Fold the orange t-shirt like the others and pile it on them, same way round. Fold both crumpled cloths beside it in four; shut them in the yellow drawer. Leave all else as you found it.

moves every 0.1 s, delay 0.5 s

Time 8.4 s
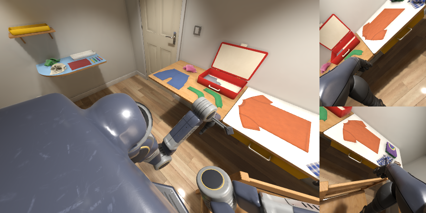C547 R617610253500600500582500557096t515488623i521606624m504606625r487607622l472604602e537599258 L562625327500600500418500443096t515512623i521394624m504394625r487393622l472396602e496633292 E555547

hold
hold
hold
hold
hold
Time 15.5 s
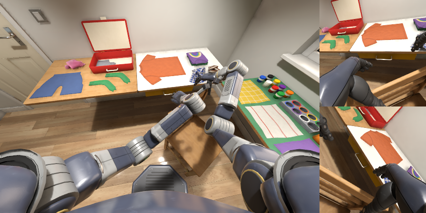C555 R570632380500600500438500578096t515488623i521606624m504606625r487607622l472604602e561610297 L534632352533591526562500421096t515512623i521394624m504394625r487393622l472396602e475619276 E500554

R499526499 L500525499497500504500
R499526499 L500525500497500504500
R500526499 L499525500497500504500
R500526499 L500525499496500504500
R499526499 L500525499496500504500
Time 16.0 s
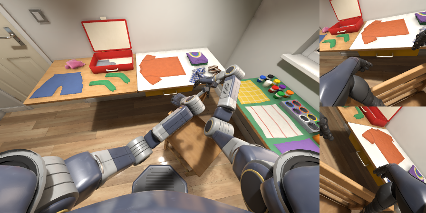C555 R570640380499600500438500578096t515488623i521606624m504606625r487607622l472604602e561612295 L534639352529593523562500421096t515512623i521394624m504394625r487393622l472396602e475619276 E500554

R499523500 L500523500497500504500
R500514499 L499513500
L499503499
R499499499
hold
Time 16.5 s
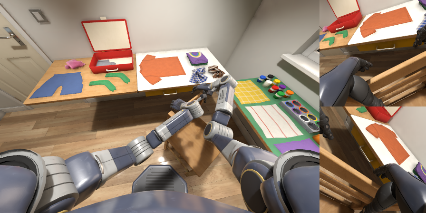C555 R570655381500600500438500578096t515488623i521606624m504606625r487607622l472604602e560615292 L534654352521596517562500421096t515512623i521394624m504394625r487393622l472396602e476618276 E500554

Rt500504501i500496501m500496500r500496500l500497502 Lt500496501i500504501m500504500r500504500l500503502
Rm500495500r500495500 Lm500505500r500505500
Ri500495501m500495500r500495500l500497502 Li500505501m500505500r500505500l500503502
Rt500507500i500494500m500495500r500495500l500496502 Lt500493500i500506500m500505500r500505500l500504502
Rt500506500m500495500r500495500 Lt500494500m500505500r500505500
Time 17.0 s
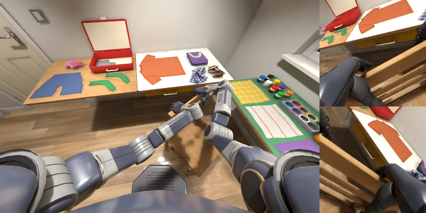C555 R570662381500600500438500578096t515488623i521606624m504606625r487607622l472604602e560615292 L534660352518597514562500421096t515512623i521394624m504394625r487393622l472396602e477617277 E500554

Rt500506500i500496500m500495500r500495500l500497502 Lt500494500i500504500m500505500r500505500l500503502
Rt500505500i500495500m500495500r500495500 Lt500495500i500505500m500505500r500505500
Rt500506500i500495500m500495500r500495500l500498501 Lt500494500i500505500m500505500r500505500l501502501
Rt500506500i500495500m500495500r500495500l501495502 Lt500494500i500505500m500505500r500505500l501505502
Rt500506500i500495500m500495500r500495500l500495502 Lt500494500i500505500m500505500r500505500l500505502
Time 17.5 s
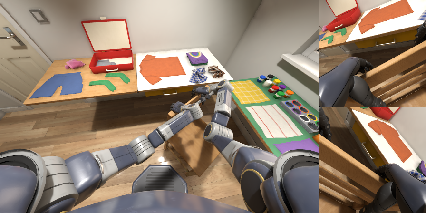C555 R570662381500600500438500578089t515495624i521598626m504600625r488600622l472599605e560615292 L534660352518597514562500421088t515505624i521402626m504400625r488400622l472401605e477617277 E500554

Rt500506500i500495500m500495500r500495500 Lt500494500i500505500m500505500r500505500
Rt500505500i500495500m500495500r500495500l500496501 Lt500495500i500505500m500505500r500505500l500504501
Rt500505500i500495500m500495500r500495500l500493501 Lt500495500i500505500m500505500r500505500l500507501
Rt500505500i500495500m500495500r500495500 Lt500495500i500505500m500505500r500505500
Rt500505500i500495500m500495500r500495500l500494500 Lt500495500i500505500m500505500r500505500l500506500
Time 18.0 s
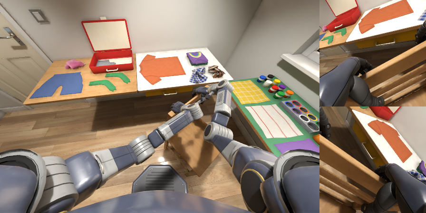C555 R570662381500600500438500578073t515504624i521591625m504592625r488592622l472594607e560615292 L534660352518597514562500421072t515496624i521409625m504408625r488408622l473406607e477617277 E500554

Rt500504500i500495500m500495500r500495500l500495500 Lt500496500i500505500m500505500r500505500l500505500
Rt500504500i500495500m500495500r500495500l500495500 Lt500496500i500505500m500505500r500505500l500505500
Rt500504500i500495500m500495500r500495500l500495500 Lt500496500i500505500m500505500r500505500l500505500
Rt500504500i500495500m500495500r500495500l500495500 Lt500496500i500505500m500505500r500505500l500505500
Rt500504500i500495500m500495500r500495500l500495500 Lt500496500i500505500m500505500r500505500l500505500
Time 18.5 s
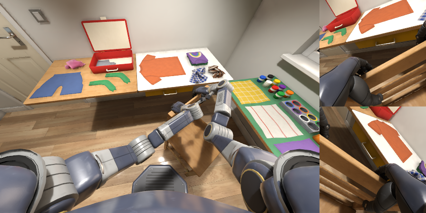C555 R570662381500600500438500578059t515511624i521583625m504585625r488585622l472586609e560615292 L534660352518597514562500421058t515489624i521416625m504415625r488415622l472414609e477617277 E500554

Rt500504500i500495500m500495500r500495500l500495500 Lt500496500i500505500m500505500r500505500l500505500
Rt500504500i500495500m500495500r500495500l500495500 Lt500496500i500505500m500505500r500505500l500505500
Rt500504500i500495500m500495500r500495500l500495500 Lt500496500i500505500m500505500r500505500l500505500
Rt500504500i500495500m500495500r500495500l500495500 Lt500496500i500505500m500505500r500505500l500505500
Rt500504500i500495500m500495500r500495500l500495500 Lt500496500i500505500m500505500r500505500l500505500
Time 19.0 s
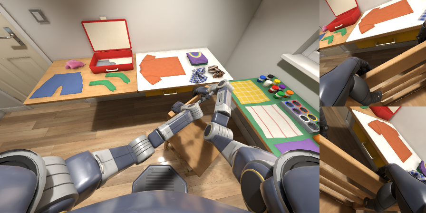C555 R570662381500600500438500578044t515517624i521575625m504577625r488577622l472577609e560615292 L534660352518597514562500421043t515483624i521425625m504423625r488423622l472423609e477617277 E500554

Rt500504500i500495500m500495500r500495500l500495500 Lt500496500i500505500m500505500r500505500l500505500
Rt500504500i500495500m500495500r500495500l500495500 Lt500496500i500505500m500505500r500505500l500505500
Rt500504500i500495500m500495500r500495500l501495500 Lt500496500i500505500m500505500r500505500l500505500
Rt500504500i500499500m500495500r500495500l501494500 Lt499496500i500505500m500505500r500505500l500505500
Rt500504500m499500500r500500499l500494500 Lt499496500i500505500m500505500r500505500l500505500
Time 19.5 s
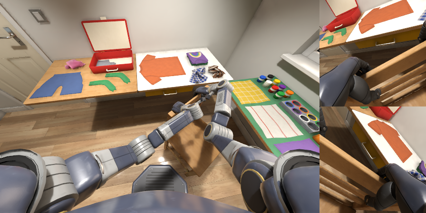C555 R570662381500600500438500578030t515523624i521567625m504569625r488569622l472569609e560615292 L534660352518597514562500421030t515477624i521433625m504431625r488431622l472431609e477617277 E500554

Rt500505500m500501500r500501500l500500499 L499499499t500495500i500502500m500505500r500505500l501505500
Rt500505500i500501500l500501500 Lt500495500i500500499m500505500r500505500l501506500
Rt499505500 Lt500495500m500500499r500505500l500505500
Rt499505500 Lt500497500r500500499l500501500
Rt500504500 Lt501487496i500508498m500505498r500503499l501502499
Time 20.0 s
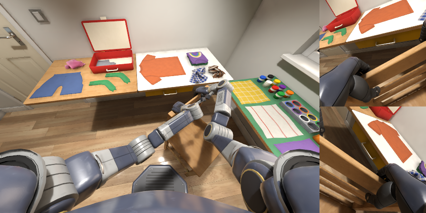C555 R570662381500600500438500578019t515528624i521563626m504563626r488563622l472562610e560615292 L534660352518597514562500421017t515471624i521439626m504439625r488439622l472438609e477617277 E500554

Rt500504500 Lt503474489i499515495m500510497r500505498l501503499
Rt500504500 Lt505465482i499520492m500513495r501506498
Rt501506498i500495499m500497499r500498499l501498499 Lr501507497
Rt502519492i500488496m500493497r500496499l501497499 Lt504465482i499519492
Rt504531484i499481493m500489496r500495498 L500499498500499500500l501504499
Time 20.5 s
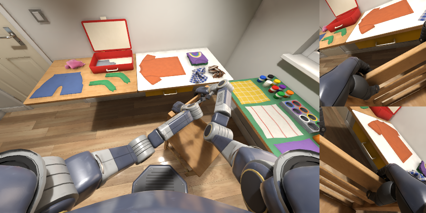C555 R570662381500600500438500578014t515536624i521564626m504564626r488564622l472563610e560615292 L534660352518597514562500421012t515467625i521440625m504440625r487442622l472443610e477617277 E500554

Rt505534481i499480492m500489495r500495498 Lr501506498
Rr501495498 Ll502504499
hold
Rm501490496
Rl500497500
hold
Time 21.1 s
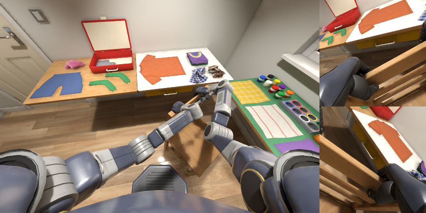C555 R570662381500600500438500578008t515539624i521562625m504563625r487563621l472563609e560615291 L534660352518597514561501421008t514465624i517442625m503442625r487442622l471443610e477617277 E500554

hold
hold
R499497498t504533482r500496499l500496499
Lt504466483i503520492l501504499
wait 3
R499494499 L500496498i498518492l501504499
R499491499 L500493498
R499488499 L500490498
R499485498 L500487498
